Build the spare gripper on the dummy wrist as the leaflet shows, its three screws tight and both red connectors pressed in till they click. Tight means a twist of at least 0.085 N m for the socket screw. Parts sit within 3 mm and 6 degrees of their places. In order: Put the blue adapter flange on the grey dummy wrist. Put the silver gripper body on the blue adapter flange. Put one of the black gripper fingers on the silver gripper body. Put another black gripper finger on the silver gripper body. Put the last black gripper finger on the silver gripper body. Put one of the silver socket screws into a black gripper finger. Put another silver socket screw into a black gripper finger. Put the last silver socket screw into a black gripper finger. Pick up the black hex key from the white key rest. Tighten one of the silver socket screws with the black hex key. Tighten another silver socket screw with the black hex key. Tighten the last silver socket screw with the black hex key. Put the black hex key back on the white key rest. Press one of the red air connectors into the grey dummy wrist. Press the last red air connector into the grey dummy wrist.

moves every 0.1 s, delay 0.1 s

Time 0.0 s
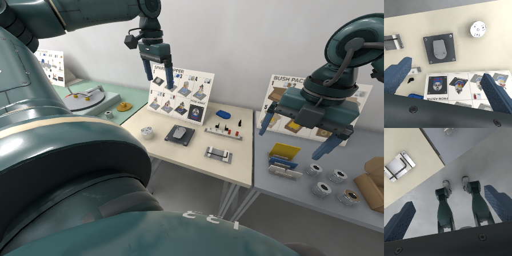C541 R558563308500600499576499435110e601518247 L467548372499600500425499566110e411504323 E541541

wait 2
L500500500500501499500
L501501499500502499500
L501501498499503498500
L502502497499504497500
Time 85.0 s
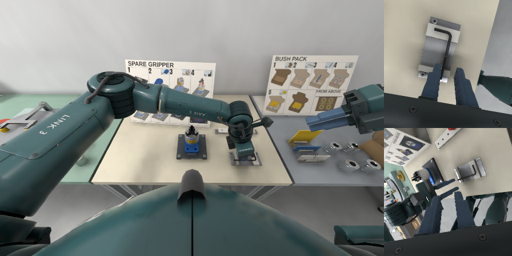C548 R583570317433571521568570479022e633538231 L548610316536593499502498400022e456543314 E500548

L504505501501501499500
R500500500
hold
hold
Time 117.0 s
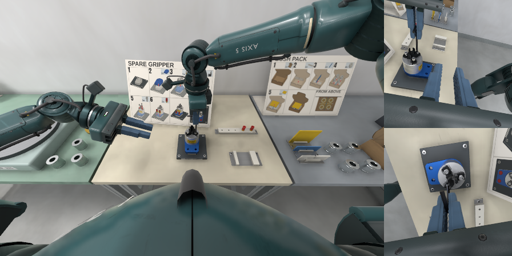C548 R501585335501600499492501600004e568507309 L467572314592539500500500400020e367551259 E500548

R500500500500499500500
R500499500500496500500
R500498500500494500500
R500496500500494500500
R500496500500491500500
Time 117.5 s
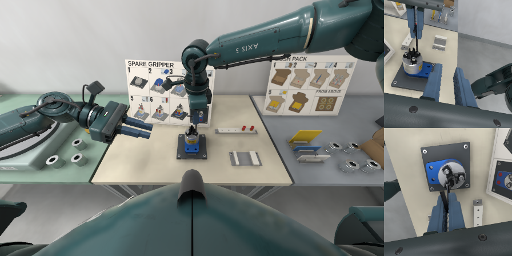C548 R501584334501600499487501599004e568507309 L467572314592539500500500400020e367551259 E500548

R500497500500473500500
R500499499500452500500
R501500499500442500500
R501500499500439500500
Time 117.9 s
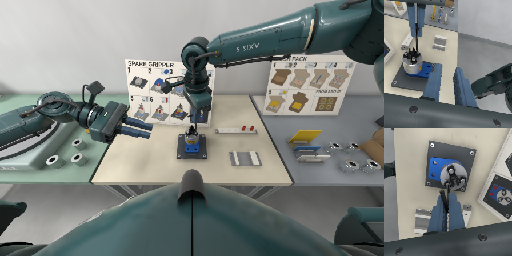C548 R501583334501600499451501587004e569509309 L467572314592539500500500400020e367551259 E500548

R501500499500439500500
R501500500500439500500e505508502
R502500500501440500500
R502500500501439500500
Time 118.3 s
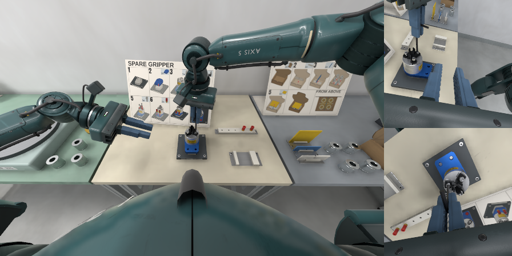C548 R501583334501600500402501518004e571514311 L467572314592539500500500400020e367551259 E500548

R501500501500439500500
R501501501500439500500
R501501501500439500500
R501500501500439500500
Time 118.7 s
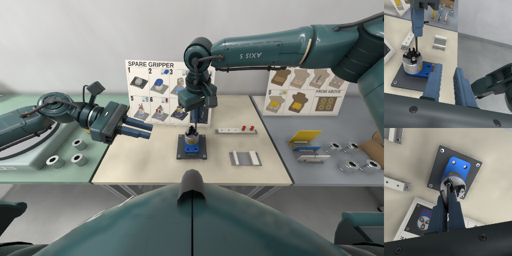C548 R502584334500600500424501436004e573518311 L467572314592539500500500400020e367551259 E500548

R501500502500440500500e502506501
R500500502500439500500
R499500501500439500500
R499500501500439500500
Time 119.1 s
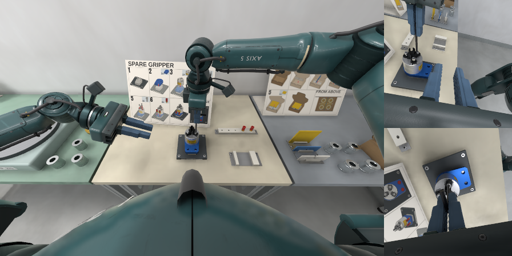C548 R502584335500600500501500400004e574522312 L467572314592539500500500400020e367551259 E500548

R500500501500439500500
R499500501500439500500
R499500501500439500500e498504501
R499500501500439500500
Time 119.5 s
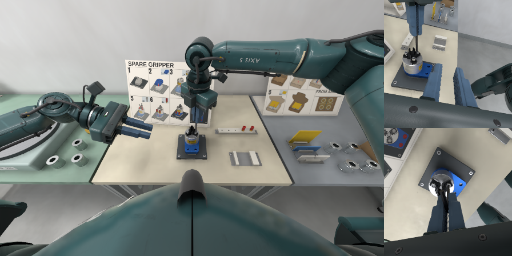C548 R502584335500600499570500429004e574525313 L467572314592539500500500400020e367551259 E500548

R499500500500440500500
R499500500500439500500
R499500500500439500500
R498500500500443500500
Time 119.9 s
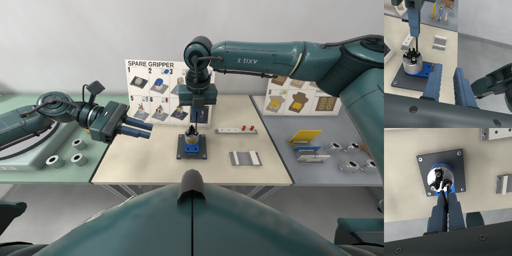C548 R502583335500600499598500520004e573527313 L467572314592539500500500400020e367551259 E500548

R499501499500463500500
R500502499
R500503500
R500503500500502500500e499497500
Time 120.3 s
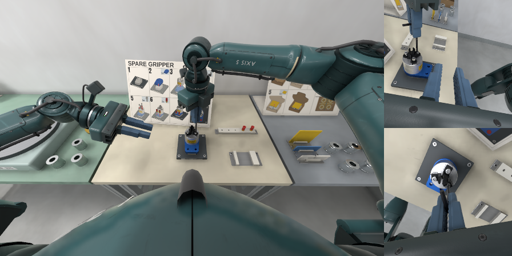C548 R501584335501600499574500568004e573529314 L467572314592539500500500400020e367551259 E500548

R500503500500505500500
R501502501500511500500
R501501501500529500500
R501501501500547500500
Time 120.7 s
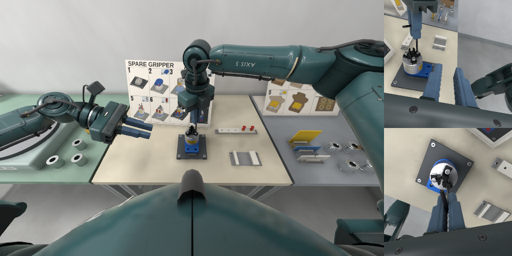C548 R501585335501600498579501562004e573529314 L467572314592539500500500400020e367551259 E500548

R501501501500557499500
R501501500500559499500
R502501500500559500500
R502501500501558500500e503492498
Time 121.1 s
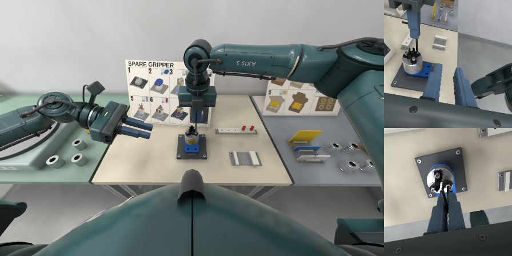C548 R502585335500600498600499491004e573528313 L467572314592539500500500400020e367551259 E500548

R501501500500558500500
R501501500500558499500
R501501499500559499500
R500501499501559500500
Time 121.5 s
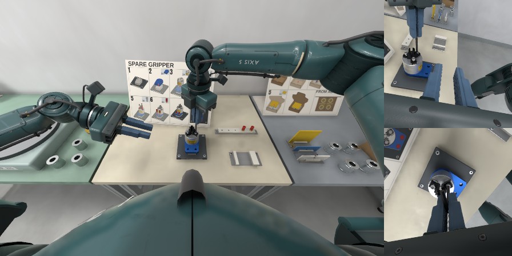C548 R502585335500600499560499420004e574525313 L467572314592539500500500400020e367551259 E500548

R500501499501559500500
R500501499500559500500e500491498
R500501499500559500500
R499501499500559499500
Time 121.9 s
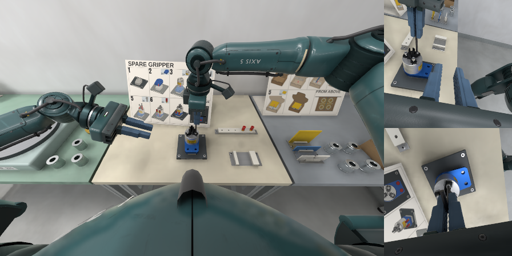C548 R502585335499600500479500402004e574522312 L467572314592539500500500400020e367551259 E500548

R499501499500558499500
R499501500500559500500
R499501500500559500500e497490498
R499501500500559500500
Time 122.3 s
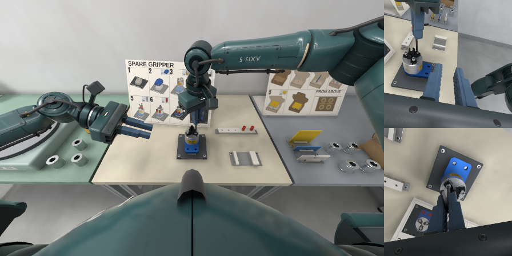C548 R502585334500600500413500451004e573519312 L467572314592539500500500400020e367551259 E500548

R498501500500559500500
R498501500500559500500
R499501501500558500500
R499501501500555500500
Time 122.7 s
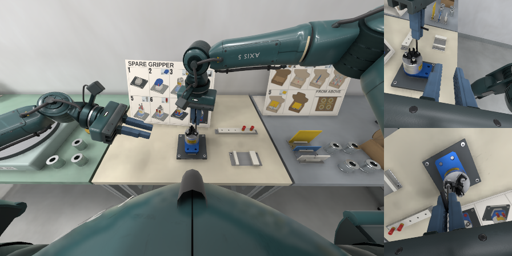C548 R501585334501600500406501534004e571515311 L467572314592539500500500400020e367551259 E500548

R499501501500536500500
hold
R500501500499503500500
hold
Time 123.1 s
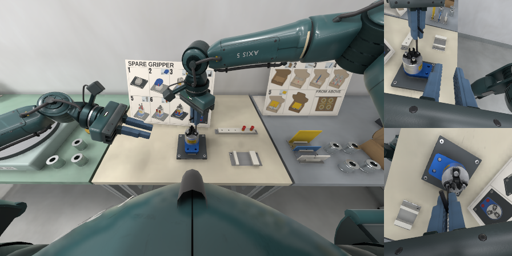C548 R501585334501600500435501576004e570513311 L467572314592539500500500400020e367551259 E500548

hold
R500501500500490500500e499499500
R500501499500482500500
R500500499500485500500
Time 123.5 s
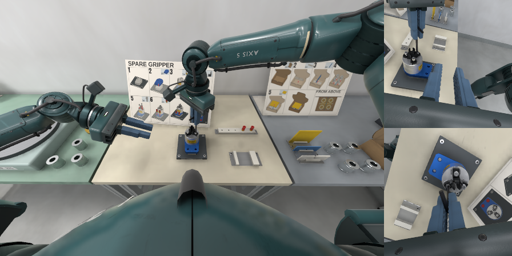C548 R501585334501600500432501573004e570513311 L467572314592539500500500400020e367551259 E500548

R500499500
R500497500
R500496500
R500494500
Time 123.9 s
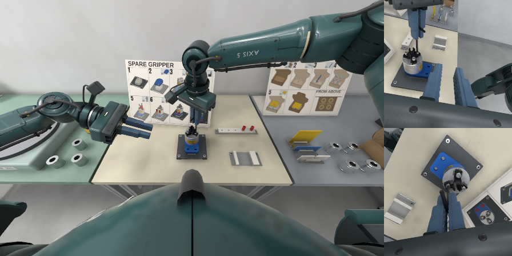C548 R501585334501600500423501564004e570513310 L467572314592539500500500400020e367551259 E500548

R500493500
R500489500
R500485500500498500500
R499485500500493500500
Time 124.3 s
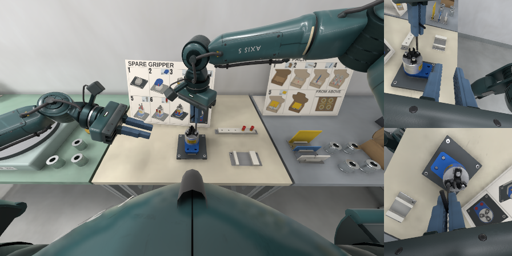C548 R501582334501600500423501564004e571512310 L467572314592539500500500400020e367551259 E500548

R499487501500486500500
R499492502500472500500
R499496503500460500500
R499499504500452500500
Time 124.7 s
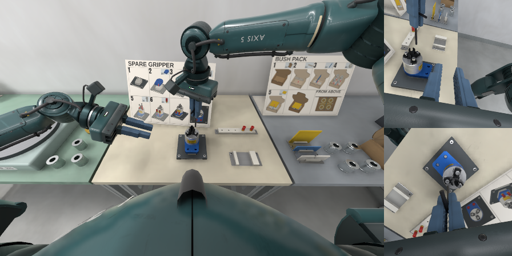C548 R501576334501600500411501545004e571511310 L467572314592539500500500400020e367551259 E500548

R499500504500449500500
R499500504500448500500
R499500504500448500500
R498500504500447500500
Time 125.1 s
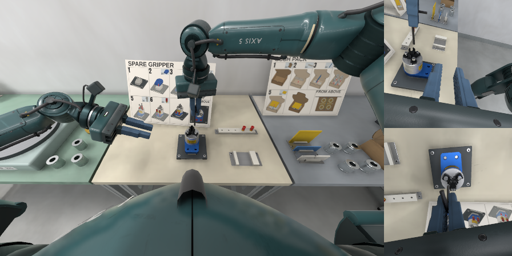C548 R500576336501600500403501476004e571515311 L467572314592539500500500400020e367551259 E500548

R498501503500447500500e498506502
R498501503500448500500
R499500504500448501500
R499500504500448501500
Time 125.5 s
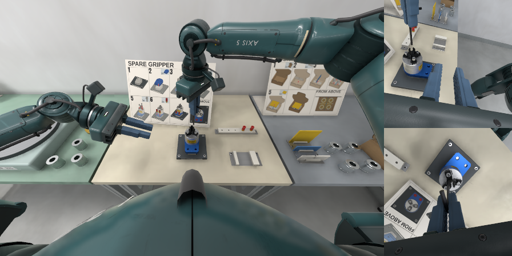C548 R500576338501600500447500415004e570518312 L467572314592539500500500400020e367551259 E500548

R499500504500447500500
R498500504500447500500
R498500504500447500500
R498500503500447500500
